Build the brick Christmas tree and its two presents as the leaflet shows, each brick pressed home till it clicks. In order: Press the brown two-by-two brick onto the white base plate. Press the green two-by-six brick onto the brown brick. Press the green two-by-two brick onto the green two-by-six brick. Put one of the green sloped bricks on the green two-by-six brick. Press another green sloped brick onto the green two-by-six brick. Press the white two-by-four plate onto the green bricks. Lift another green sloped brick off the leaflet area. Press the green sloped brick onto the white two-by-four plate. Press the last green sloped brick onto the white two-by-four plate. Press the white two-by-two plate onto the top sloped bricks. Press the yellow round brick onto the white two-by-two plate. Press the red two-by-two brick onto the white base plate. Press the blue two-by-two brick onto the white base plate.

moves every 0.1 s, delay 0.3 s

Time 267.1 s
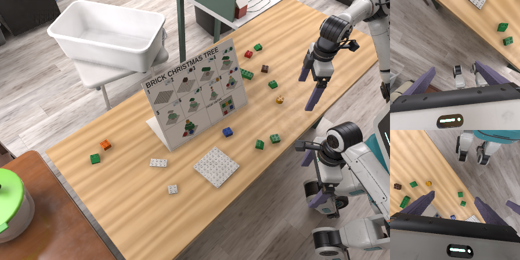C555 R597696421500600500495500400128e650642472 L588714343500600500505500600128e622658277

hold
R500498500 L500498500
R500492500e500493500 L500493500e500493500
R500485500e500484500 L500485500e500484500
R500479500e500479500 L500479500e500479500
R500475500e500478499 L500475500e500478501
R500475500e500478499 L500475500e500478501
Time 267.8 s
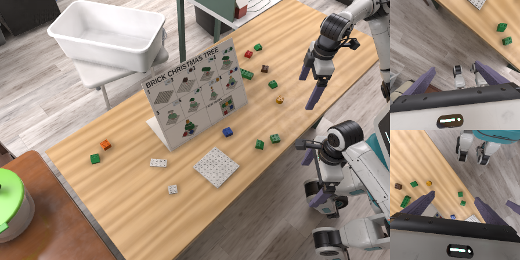C555 R597693421500600500495500400128e650641472 L588711343500600500505500600128e622657277

R500477500e500478500 L500476500e500478500
R500479500e500479500 L500479500e500478500
R500479500e500479500 L500479500e500479500
R500480500e500479500 L500480500e500480500
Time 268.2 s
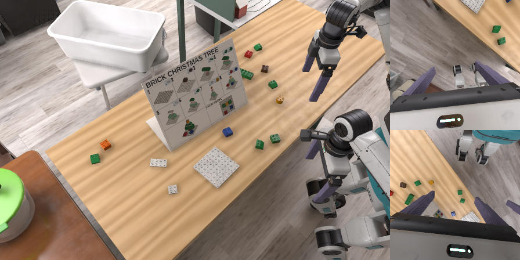C555 R597682421500600500495500400128e650632472 L588701343500600500505500600128e622648277

R500479500e500479500 L500479500e500479500
R500479500e500479500 L500480500e500479500
R500480500e500479500 L500480500e500479500
R500484500e500480501 L500484500e500481499
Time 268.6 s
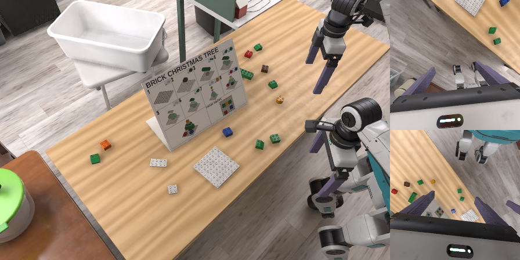C555 R597672421500600500495500400128e650620472 L588690343500600500505500600128e622636277

R500490500e500485502 L500490500e499485499
hold
hold
hold
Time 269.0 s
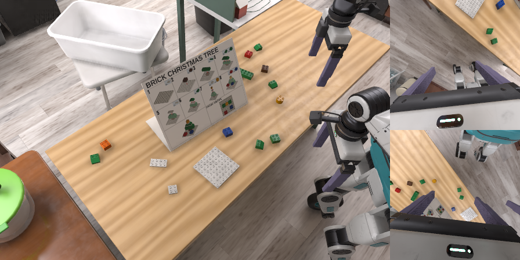C555 R597665421500600500495500400128e650612472 L588683343500600500505500600128e622628277

hold
hold
B503500503
B513500514
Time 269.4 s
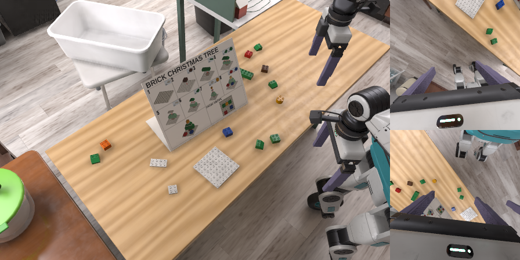C555 R597665421500600500495500400128e650612472 L588683343500600500505500600128e621628277

B529501530
L497501498 B542502543
R496502498 B548502549
B544501545
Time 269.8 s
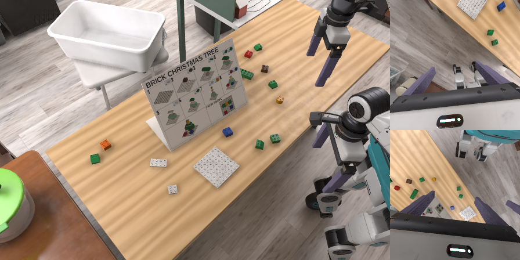C555 R593665419499600500498500400128e646612472 L586683341499600500502500600128e621628276

B532501533
B515501516
R503498501 L503499502
hold
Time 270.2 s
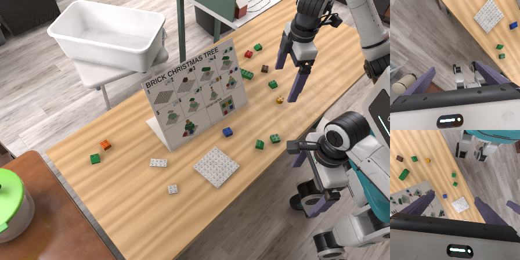C555 R566665403500600500511500401128e614612464 L570683325500600500489500599128e616628266

L501499501
hold
hold
hold
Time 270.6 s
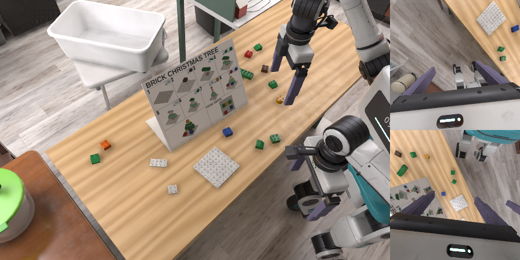C555 R565665402500600500513500401128e607612461 L570683324500600500487500599128e615628264

hold
hold
R501504506500503500460
R503510514500507500460
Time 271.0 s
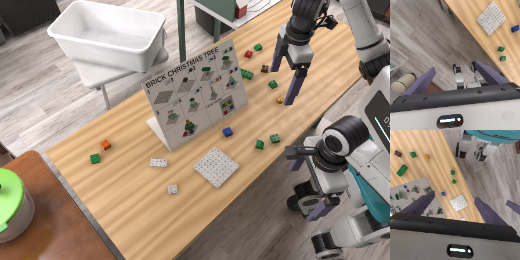C555 R565665402500600500513500401128e608612461 L570683323500600500487500599128e615628264

R504516525500512500460
R505520532500516500460
R507523536500518500460e509522534
R507524537500519500466e510526534
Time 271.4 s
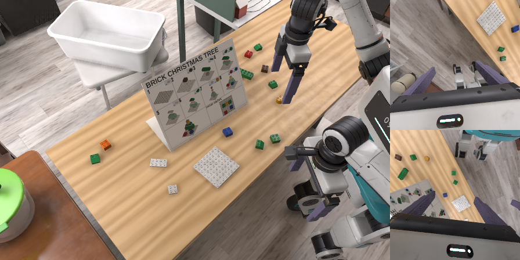C555 R565668406500600500506500400114e609613464 L570683323500600500487500599128e615628264

R507524537500519499500e509530533
R507524537500519499500
R506524537500519500500e512532529
R507524537501519500500e513535527
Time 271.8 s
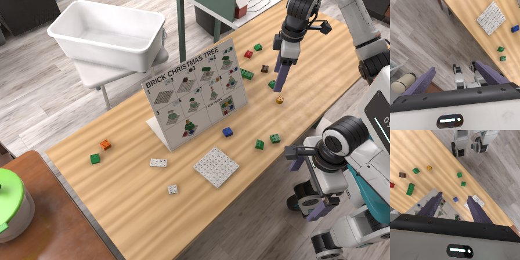C555 R568679423500600500475500403058e614625482 L570683323500600500487500599128e615628264

R507525538501519499500e516534524
R506524538501519500500e519534522
R506524537501519500500e518538520
R507524537500519500500
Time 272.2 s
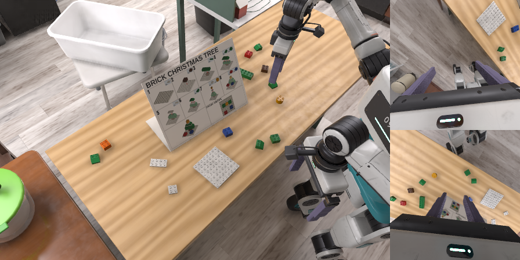C555 R571689437500600499451499413054e619636492 L570683323500600500487500599128e615628264

R507525537500519499500
R507525537501519499500
R507525537501519500500
R507525537501519500500
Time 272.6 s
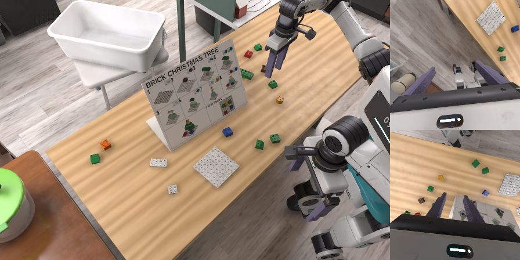C555 R574699454499600499428499431054e627653500 L570683323500600500487500599128e615628264

R507525537501518500500
R506526537501518500500e524523502
R506526537501519500500e525516501
R507525538501519500500e524511500
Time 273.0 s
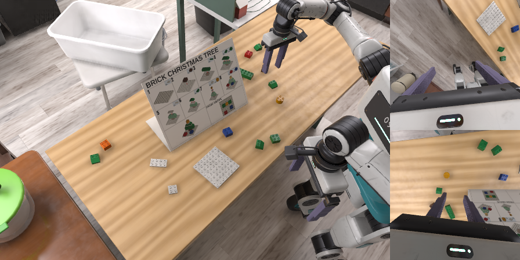C555 R577710470500600499411500454054e637669504 L570683323500600500487500599128e615628264

R507525538501519500500e522510499
R506526538501519500500
R506527537500519500500
R507528536500519500500
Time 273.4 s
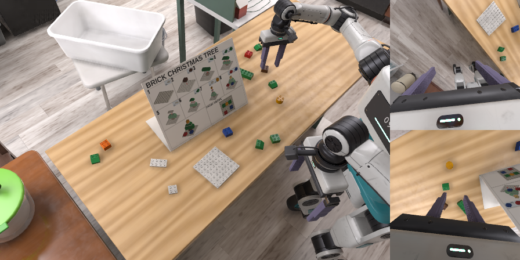C555 R580722486500600499402500481054e648677505 L570683323500600500487500599128e615628264

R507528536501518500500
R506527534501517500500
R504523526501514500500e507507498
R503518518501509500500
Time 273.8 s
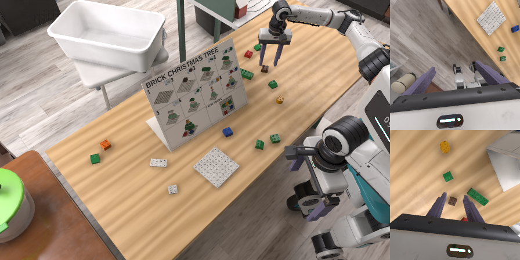C555 R583735505500600499401500513054e657681504 L570683323500600500487500599128e615628264

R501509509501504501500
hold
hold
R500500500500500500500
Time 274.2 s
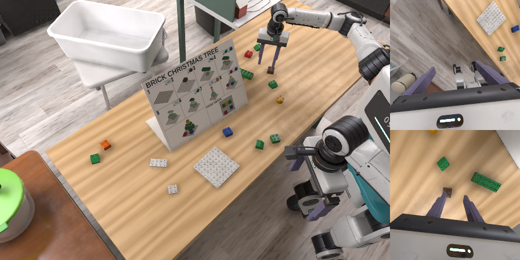C555 R585743513500600500404500528054e659683503 L570683323500600500487500599128e615628264

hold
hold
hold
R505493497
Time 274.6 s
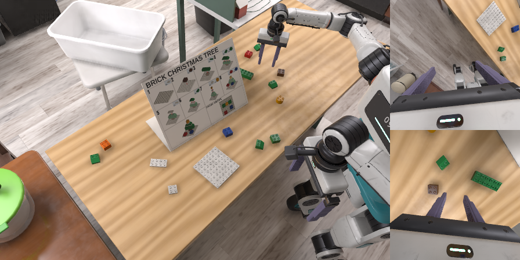C555 R585743513500600500404500528054e659683503 L570683323500600500487500599128e615628264

R513488494500499500500
R526491490500498500500e524500496
R535498486500497499500e535495494
R530506488e531498493
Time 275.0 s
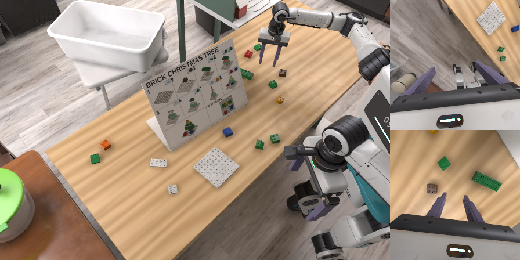C555 R586741512500600500404500528054e660683503 L570683323500600500487500599128e615628264

R518511493500499500500e519501494
R508509497
hold
hold
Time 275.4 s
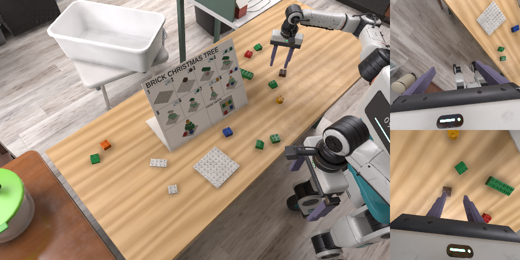C555 R598741507500600501403500525054e672683500 L570683323500600500487500599128e615628264

hold
hold
R505495498
R510492496e508495498
R512499495499501500500e512492497
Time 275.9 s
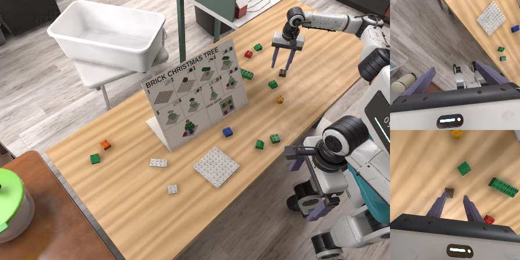C555 R600743507500600500403500524054e674683499 L570683323500600500487500599128e615628264

R511507496e510494497
R507506498e508498497
R503502499e501500499
hold
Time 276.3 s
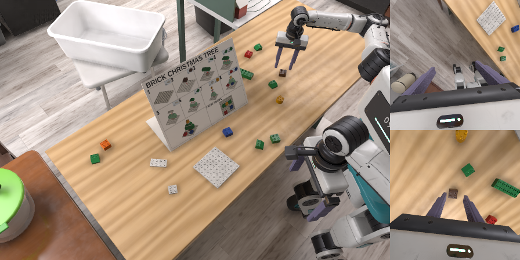C555 R604742505500600500403500525054e678682499 L570683323500600500487500599128e615628264

hold
hold
hold
R500506500
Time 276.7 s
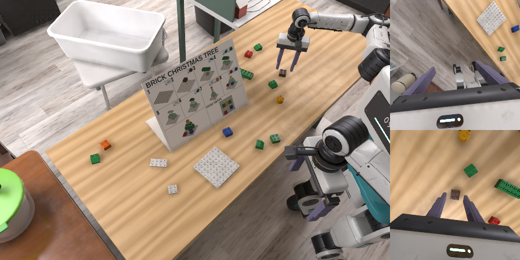C555 R605743505500600499403500525054e680681498 L570683323500600500487500599128e615628264

R500512500
R500514500
R500513500
R500511500
R500507500
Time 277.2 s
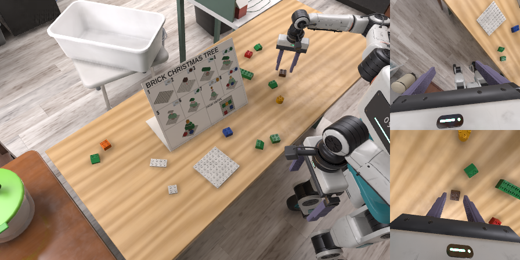C555 R605745505500600499403500525054e680681498 L570683323500600500487500599128e615628264

R500504500
Re499502500
hold
hold
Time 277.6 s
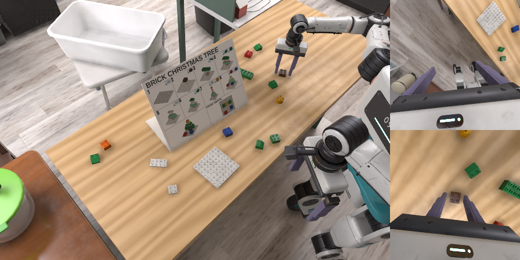C555 R605750505500600499403500525054e680681498 L570683323500600500487500599128e615628264

R500499500500500500460
R500500500500500500460
R500500500500500500460
R500500500500500500460
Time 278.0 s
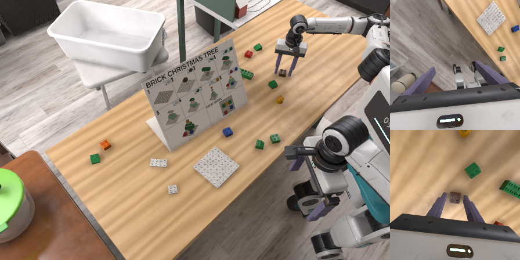C555 R605750505500600499403500525054e680681498 L570683323500600500487500599128e615628264

R500500500500500500469
hold
R500498500
R500490500
R499481497e499500500
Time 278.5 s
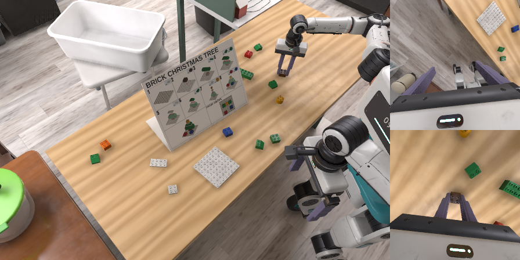C555 R605750505500600499403500525030e680681498 L570683323500600500487500599128e615628264

R490475486501502500500e489500504
R480474473501504499500e478497509
R473479463500504499500e468493512
R469485459499505500500e464490512
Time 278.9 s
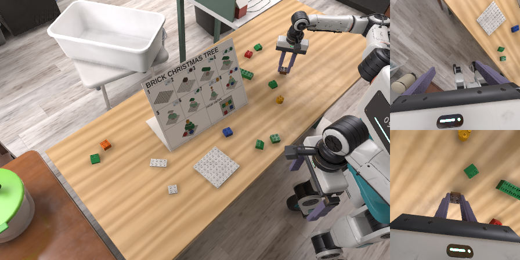C555 R604745504500600500403500526030e680681498 L570683323500600500487500599128e615628264

R469490456499505500500e460488511
R468491455499505500500e457488509
R468493456500505500500
R468494456500505501500
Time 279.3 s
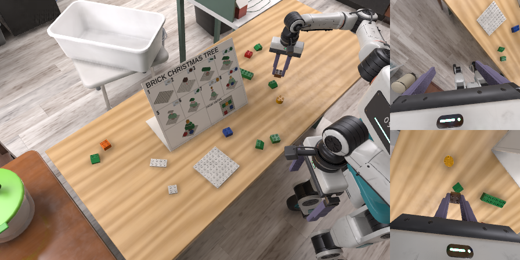C555 R592736488501600500405500532030e667678502 L570683323500600500487500599128e615628264

R469496456499506501500
R468496456499506501500
R468497456499505500500
R468498456499505501500
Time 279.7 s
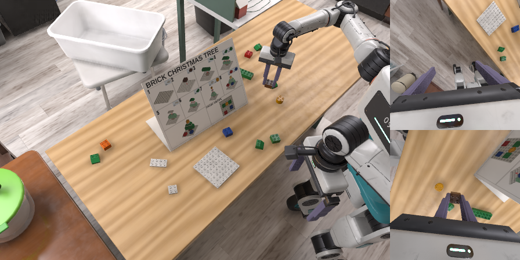C555 R578733468501600501408500539030e646672505 L570683323500600500487500599128e615628264

R468499456499505501500e451483480
R468499456500505501500e451482475
R467499456500506501500
R468500456499506501500
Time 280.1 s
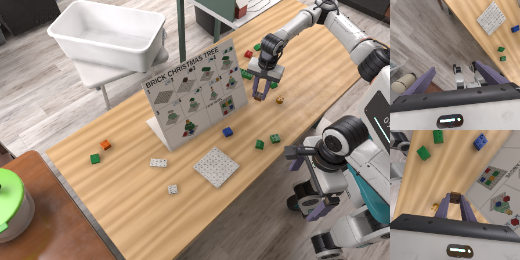C555 R565732449501600500412501547030e623664500 L570683323500600500487500599128e615628264

R468500456499505501500
R468501456500505501500
R467502455500505501500
R467504456499505501500e468497457
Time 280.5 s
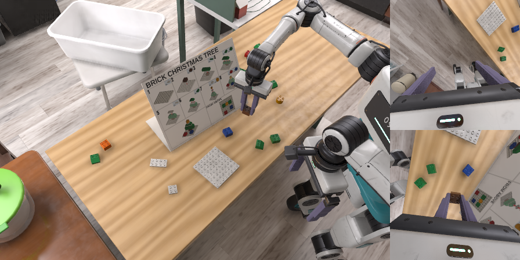C555 R549732427501600500416501555030e597657484 L570683323500600500487500599128e615628264

R468504457499505501500
R468505457500505501500
R468507456500505501500
R468509457500505501500
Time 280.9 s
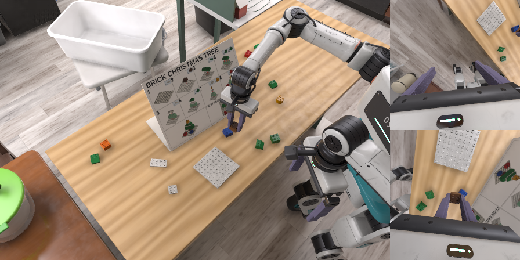C555 R535734408501600500421501561030e582656465 L570683323500600500487500599128e615628264

R469512460499505502500
R472516464499505502500
R481519477
R491519490500501501500
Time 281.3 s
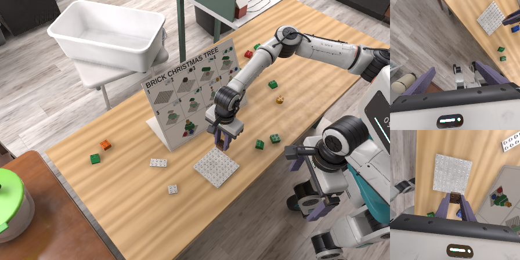C555 R523737391502600500425501567030e575659447 L570683323500600500487500599128e615628264

R496514499
R499509501
R499505501
R500503500
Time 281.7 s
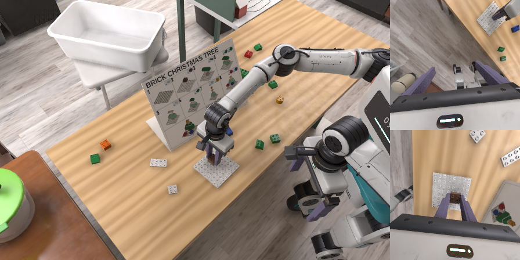C555 R516745382501600500428501570030e572665431 L570683323500600500487500599128e615628264

R500501500
hold
hold
hold
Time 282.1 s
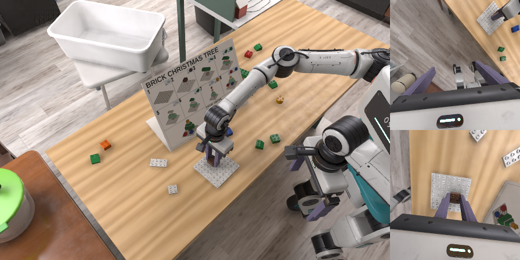C555 R516747382500600500428501570030e572666431 L570683323500600500487500599128e615628264

hold
R501500499
R501501498
R501503498
R500505499
R500505500
R500503500
R500505500
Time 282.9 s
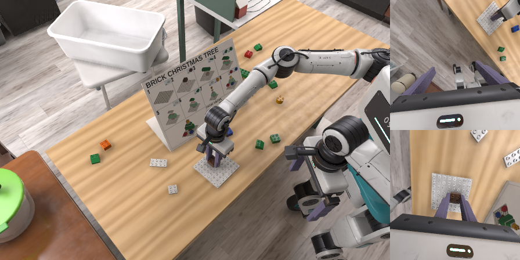C555 R517747382500600500428501570030e572667431 L570683323500600500487500599128e615628264

R500508500
R500511500
R500513500
R500510500
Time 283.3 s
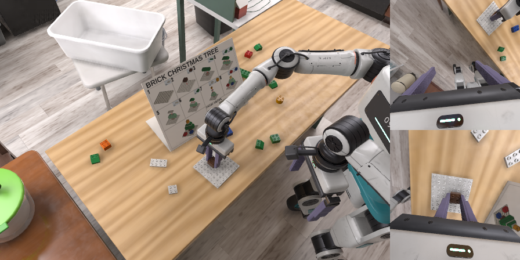C555 R516748382500600500428500570030e572667430 L570683323500600500487500599128e615628264

R500506500
hold
R500505500
hold
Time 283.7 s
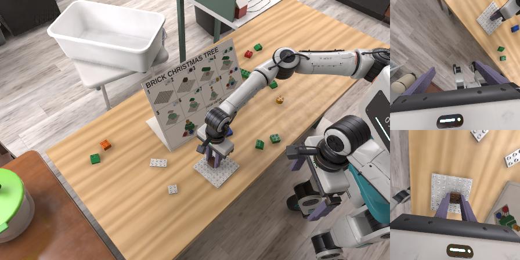C555 R516748382500600500428500570030e572667430 L570683323500600500487500599128e615628264

hold
R500502500
R500499500
R501498501
hold
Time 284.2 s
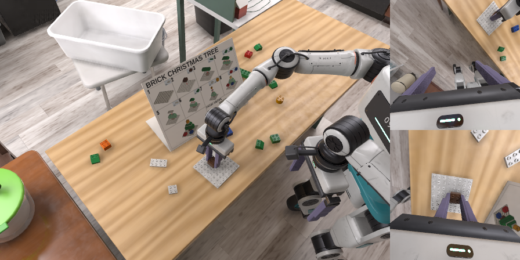C555 R516748382500600500428500570030e572667430 L570683323500600500487500599128e615628264

R501500500
R500502500
R500503500
R500503500
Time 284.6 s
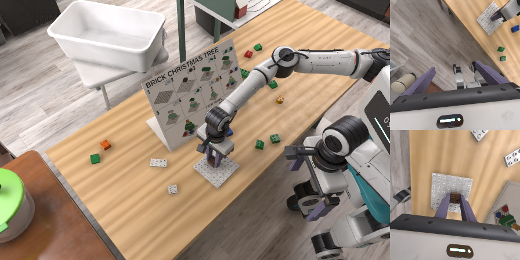C555 R517747382500600500428500570030e572667431 L570683323500600500487500599128e615628264

R500505500
R500507500
R500510500
R500511500
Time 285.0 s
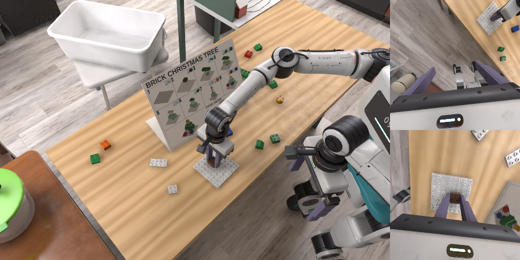C555 R517748382500600500428500570030e572667431 L570683323500600500487500599128e615628264

R500506500
R500502500
hold
R500501500
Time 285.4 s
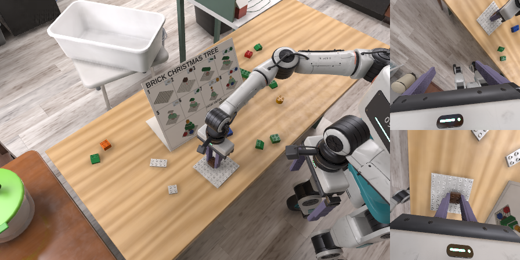C555 R517749382500600500428500570030e572668431 L570683323500600500487500599128e615628264

hold
hold
R500501500500500500524
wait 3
R500500500
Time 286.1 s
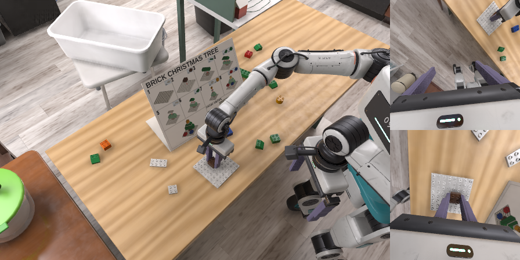C555 R517749382500600500428500570030e572668431 L570683323500600500487500599128e615628264

hold
R501495501
R503486502
R512480507500503500500
R527478517501508500500
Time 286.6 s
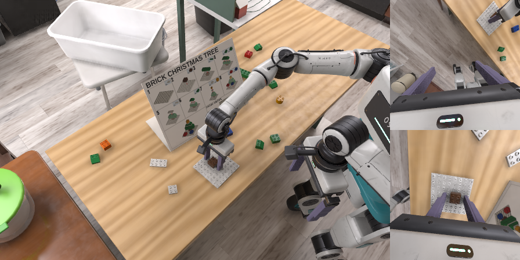C555 R517749382500600500428500570054e572668431 L570683323500600500487500599128e615628264

R536479527500511500500e510477548
R539481532500512499500
R540484535500513499500
R539485537500514499500
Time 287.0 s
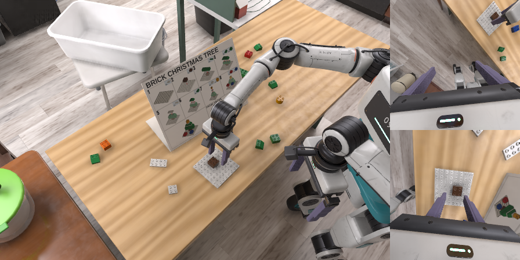C555 R523742385500600500432500573054e573662440 L570683323500600500487500599128e615628264

R536485540500515498500
R534486542500515498500
R531488544500516499500
R529488546501516499500
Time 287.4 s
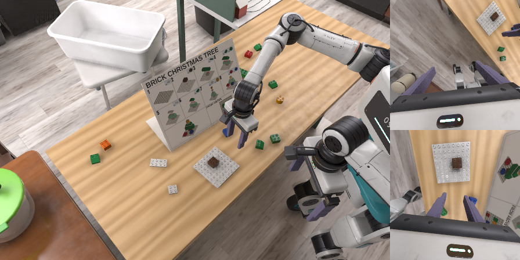C555 R541733402499600500450500586054e584654467 L570683323500600500487500599128e615628264

R526488548501516498500
R523489550500516498500e540504535
R520491552500516499500e542508532
R518491552501516499500e542511528
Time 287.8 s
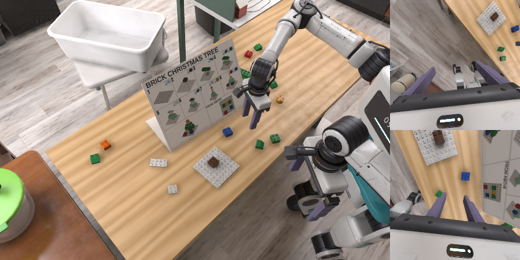C555 R553728419499600500469500595054e595653481 L570683323500600500487500599128e615628264

R514492553501516499500e541515524
R510493555500517499500e538514518
R507494556501517499500e535515515
R504495556501516499500
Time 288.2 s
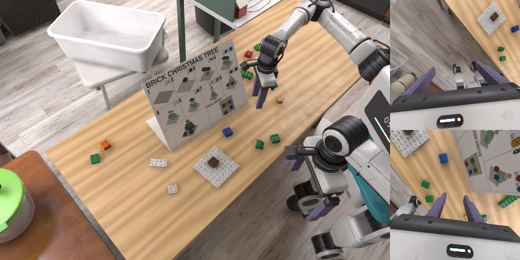C555 R562724440499600499492501600054e614657496 L570683323500600500487500599128e615628264

R500497556501515499500
R497499556501515499500
R494501556501515499500
R490504555501515500500
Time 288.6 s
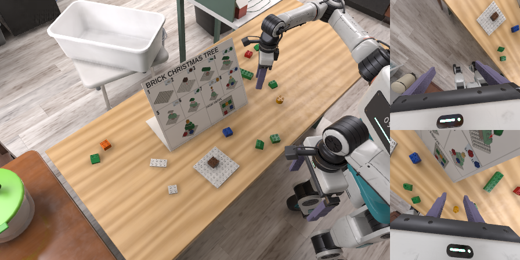C555 R565721467500600499519501598054e632665503 L570683323500600500487500599128e615628264

R487509553501514500500
R484515551501513500500
R485526540501510500500
R490539523
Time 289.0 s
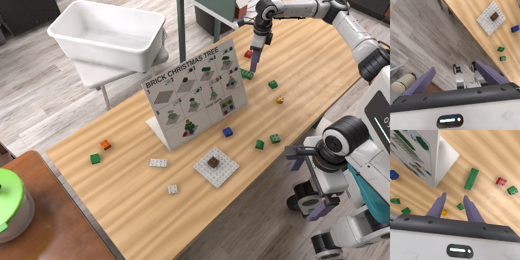C555 R563721488500600499538501592054e635667504 L570683323500600500487500599128e615628264

R495542510502502501500
R498535504
R499523501
hold
